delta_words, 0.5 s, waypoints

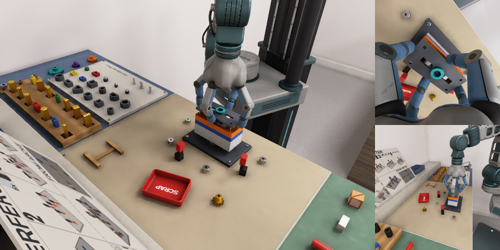R 100 422 632, 0 100 0, 74 0 -67, 117, tips 0 -68 157, 35 0 158, 0 68 158, -36 0 158. Base. Camera 537, 2 60 80, 100 -3 0

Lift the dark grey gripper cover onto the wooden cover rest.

R left 27 up 32 near 5 cw 11 close 15t500526498i462500479m500459493r538500480 B500500500
